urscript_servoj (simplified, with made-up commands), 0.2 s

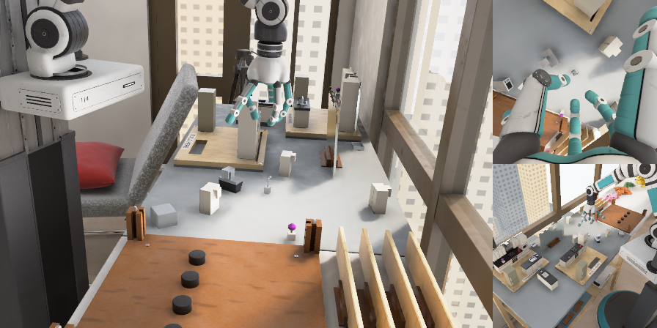R joints -14 24 106 1 50 20, 557 132 178, -2 1 -100, 99 -12 -2, 37, tips 0 -26 147, 113 -37 129, 16 21 147, -16 22 147, -113 -36 129. Torso joints 762. Base. Camera 927 -975 518, -33 87 -37, 93 36 4
servoj([-0.2486, 0.4274, 1.8469, 0.0220, 0.8789, 0.3518])
rq_move(195)
set_thumb([0.000, -0.026, 0.147])
set_index([0.113, -0.037, 0.129])
set_middle([0.016, 0.021, 0.147])
set_ring([-0.016, 0.022, 0.147])
set_little([-0.113, -0.036, 0.129])
set_torso([0.762])
set_base([0.000, 0.000, 0.0000])

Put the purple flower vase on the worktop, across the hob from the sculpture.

servoj([-0.1660, 0.5028, 1.7917, 0.0110, 0.8562, 0.3978])
rq_move(203)
set_thumb([0.000, -0.024, 0.146])
set_index([0.112, -0.037, 0.129])
set_middle([0.014, 0.019, 0.146])
set_ring([-0.014, 0.020, 0.146])
